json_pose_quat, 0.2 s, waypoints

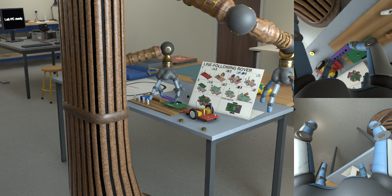R 513 -631 968, 0 0 -100, 0 100 0, 195, tips 0 -110 179, 109 0 179, 0 109 179, -109 0 179. L 425 64 881, 1 0 -100, -9 100 0, 85, tips 0 39 177, 146 0 157, 0 -66 182, -144 0 159. Base. Camera -1030 -1513 1467, 61 74 -27, 77 -64 -1
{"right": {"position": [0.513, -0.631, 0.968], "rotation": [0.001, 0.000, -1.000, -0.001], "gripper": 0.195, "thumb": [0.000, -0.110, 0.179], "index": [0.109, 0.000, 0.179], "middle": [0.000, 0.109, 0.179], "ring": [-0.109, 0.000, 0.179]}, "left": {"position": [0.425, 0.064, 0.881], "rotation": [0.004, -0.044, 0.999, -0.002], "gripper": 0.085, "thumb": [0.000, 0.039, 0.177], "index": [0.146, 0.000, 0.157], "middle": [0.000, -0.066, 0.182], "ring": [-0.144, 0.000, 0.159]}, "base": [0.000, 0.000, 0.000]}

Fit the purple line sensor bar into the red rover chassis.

{"right": {"position": [0.514, -0.631, 0.968], "rotation": [0.000, 0.000, -1.000, -0.001]}, "left": {"position": [0.432, 0.040, 0.890], "rotation": [0.004, -0.114, 0.994, -0.001], "gripper": 0.070, "thumb": [0.000, 0.033, 0.175], "index": [0.146, 0.000, 0.158], "middle": [0.000, -0.056, 0.180], "ring": [-0.146, 0.000, 0.158]}}
